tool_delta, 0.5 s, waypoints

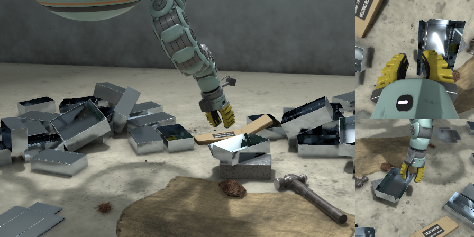R 118 612 1794, 28 95 13, 72 -12 -68, 31. Camera 752, -1 31 95, 100 4 0

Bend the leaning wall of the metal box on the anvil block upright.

R491517566500500501498
